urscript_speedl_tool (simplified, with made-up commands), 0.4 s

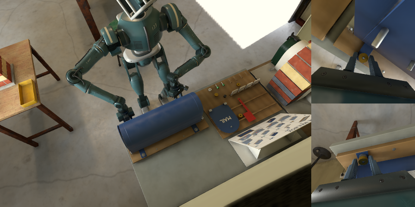R -290 1227 523, 12 96 -27, 91 0 42, 34. L 65 1227 686, 21 92 -33, -68 -10 -73, 34. Base. Camera 2023, -8 87 48, 100 9 0

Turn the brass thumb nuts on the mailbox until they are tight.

right: speedl(in_tool([-0.001, -0.001, 0.000, -0.01, -0.01, -1.41]), a=5)
right: rq_move(200)
left: speedl(in_tool([0.002, -0.001, -0.001, -0.01, -0.01, -1.41]), a=5)
left: rq_move(200)
set_base([0.000, 0.000, 0.000])
